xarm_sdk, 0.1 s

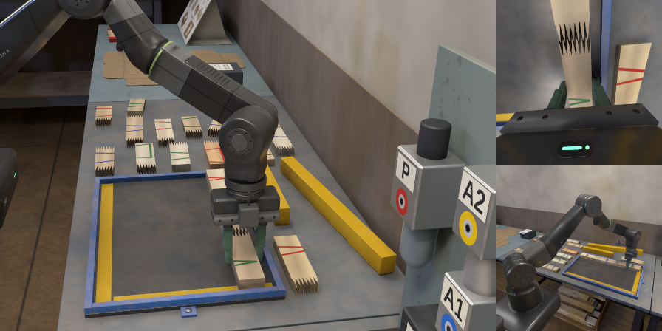R 620 -378 26, 0 0 -100, 100 0 0, 42. Base. Camera 444 -1309 619, 17 90 -41, 98 -18 2
arm.set_servo_cartesian([619.6, -378.2, 26.4, -180.0, -0.1, 90.1])
arm.set_gripper_position(327)
base.move(0.0, 0.0, 0.0)

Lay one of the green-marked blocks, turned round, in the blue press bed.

arm.set_servo_cartesian([619.3, -363.9, 25.5, -179.9, -0.1, 90.0])
arm.set_gripper_position(249)
